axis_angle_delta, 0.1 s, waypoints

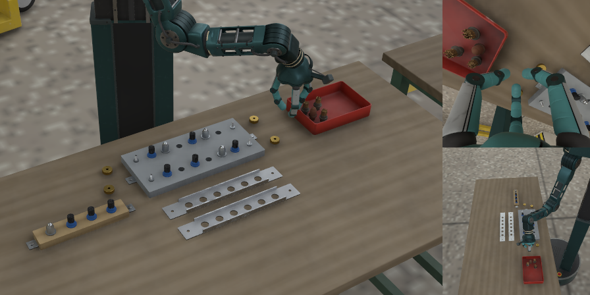R 199 422 82, -1 1 -100, 48 -88 -1, 25, tips 0 -21 152, 18 10 152, -18 10 152. Base. Camera 1784 60 1229, -77 9 -63, 8 100 4

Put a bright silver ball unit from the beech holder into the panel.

position: 3.2 -4.4 0.0; rotation: -0.06 -0.04 -1.00 6.5; gripper: 2.5; thumb: 0.0 0.0 0.0; index: 0.0 0.0 0.0; middle: 0.0 0.0 0.0
base: 0.0 0.0 0.0
